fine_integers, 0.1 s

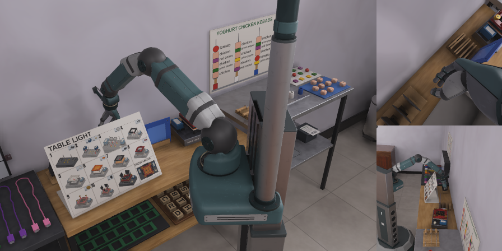R 559 -440 164, 60 24 -76, -55 -57 -62, 14, tips 15 32 125, 24 61 125, 6 61 125. Base. Camera 134 894 1033, 2 -84 -54, -100 0 -3
55872,-44006,16441,-23192,10643,-6493,1385,1509,3225,12454,2389,6122,12532,637,6097,12504,0,0,0

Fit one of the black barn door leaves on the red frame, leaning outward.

61289,-41677,14729,-22570,11537,-6066,1370,1507,3191,12448,2401,6083,12546,636,6118,12513,6,0,4
